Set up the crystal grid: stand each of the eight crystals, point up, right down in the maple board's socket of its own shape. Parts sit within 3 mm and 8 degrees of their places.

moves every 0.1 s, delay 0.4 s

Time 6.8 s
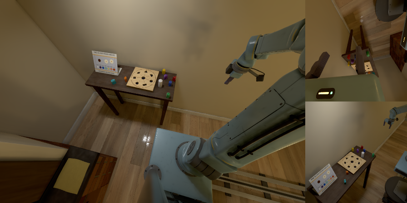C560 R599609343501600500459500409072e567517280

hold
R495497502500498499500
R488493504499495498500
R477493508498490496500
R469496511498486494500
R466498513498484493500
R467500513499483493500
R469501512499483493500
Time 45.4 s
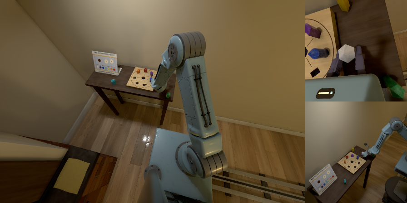C560 R519664391519571568596500473031e525552330

R500490500
R498479501500499500500
R493466503500495500500
R486458507500490500500
R475460514500487500500
R464469520500485500500
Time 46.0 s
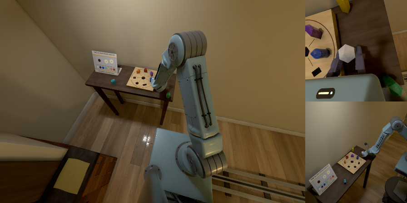C560 R519661391519571568596500473031e525551329

R456483524499484500500
R453491526500484500500
R453501526500484500500
R455509525500485500500
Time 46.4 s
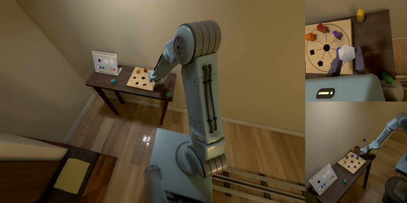C560 R511646395509571570599499488031e527541321

R466520519500488500500
R478527512500491500500
R489526506500494500500
R496519502500497501500
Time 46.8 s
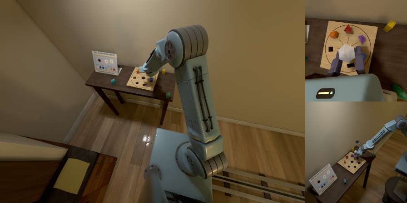C560 R491643406492571570599499512031e521544322

R500510500
R501504500
hold
hold
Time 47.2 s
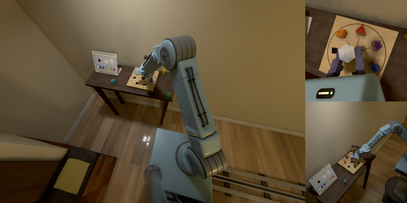C560 R482653411484572568597499524031e519555330

R500504499501500500500
R499507498502500500500
R499507498
R500506499
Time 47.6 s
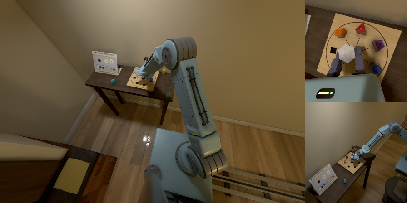C560 R482655411483571568597499524031e521557332

R500507500
R501507500
R500506500
R500505500
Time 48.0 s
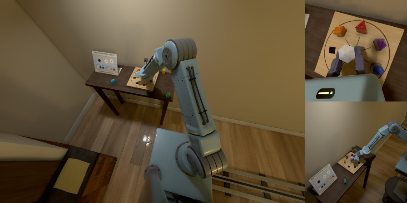C560 R482658410483570569597499524031e521558334

R500504500
hold
hold
R500502500500500499513
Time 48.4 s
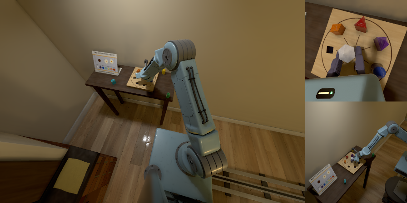C560 R482661410483570569597499524031e522560335

hold
hold
hold
R501495500
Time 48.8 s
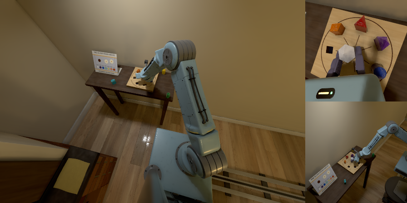C560 R482661410483570569597499524031e522561336

R502486501
R503473501500501500500
R504460501501503501500
R507457501502505501500
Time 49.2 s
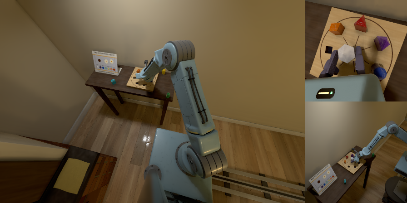C560 R482661410484570569597499524044e521561336

R513463503502507500500e491477476
R521478506502508500500e497486486
R529492509502508501500
R539505511503510501500
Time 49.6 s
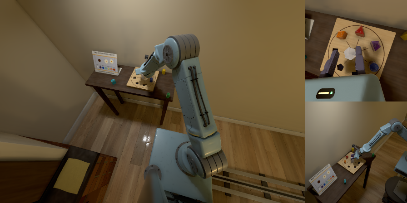C560 R483648411485569570598499522044e521554330

R546512512504512500500
R550514513504513500500
R551515514504512500500
R550516513503512500500
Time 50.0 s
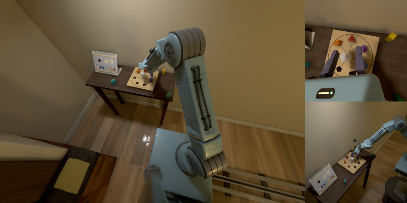C560 R494640414493567574600500510044e521547325

R545517512503510500500
R535517511503508500500
R522518509502505500500
R509512506501502499500
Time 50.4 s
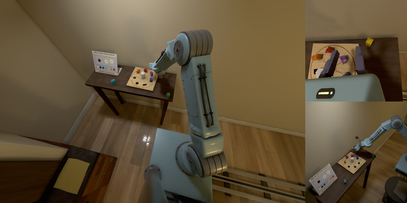C560 R515647419507563578600500491044e530551331

R503506502
hold
hold
hold
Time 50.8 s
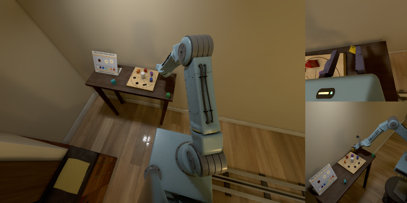C560 R528654424515560578598500481044e536557337

R500507502
R500516504500501501500
R500522506
R499523506
R499519505
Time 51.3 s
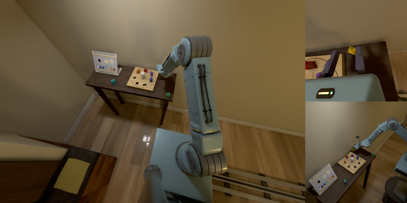C560 R529655424516560578598499481044e536558338

R499513504
R500506502
hold
hold
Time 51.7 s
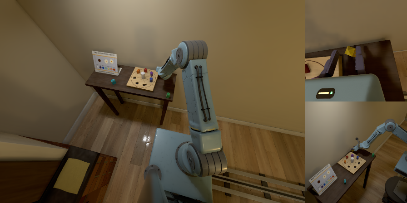C560 R529663426516560578598500480044e536565342

R500500500500500500468
R499500500
hold
hold
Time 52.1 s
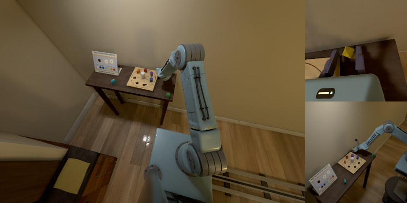C560 R529667427516560578598500480044e535569344

hold
hold
hold
hold
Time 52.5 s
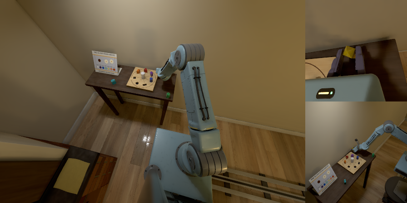C560 R528667427516560578598500480029e535569344

R500492500
R498483499500499500500
R489473497500496500500
R478468495500493500500
R467467493500491499500
R460472491500490499500
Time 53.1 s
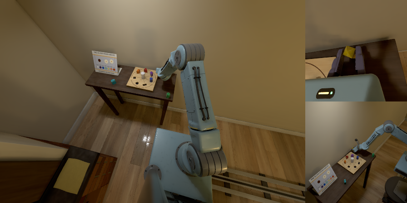C560 R528666427516560578598500480029e535568343

R455476489500488500500
R453478488500487500500
R452481489500487500500
R450484489500486500500
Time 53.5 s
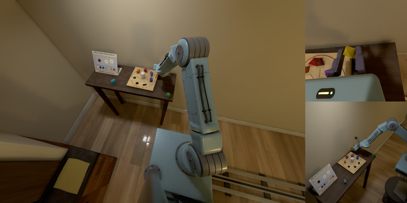C560 R520653425509560580599500489029e533558337

R450487488500486500500
R449490487500486500500
R449498488500486500500
R451505488500487500500
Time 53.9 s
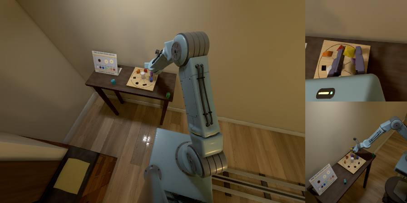C560 R499643420494560580600499508029e528552331

R458517490500489500500
R467527492500490500500
R480534495500491500500
R489534497500493500500
